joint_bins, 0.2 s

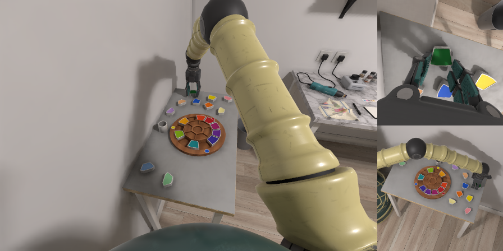R joints 116 2 -8 61 7 -56 21, 963 -320 32, -1 0 -100, -52 -85 1, 48. Torso joints 536. Base. Camera 128 -25 608, 68 -22 -70, -30 -95 0

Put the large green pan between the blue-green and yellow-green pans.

132 127 128 130 128 125 128 92 128 128 128 128
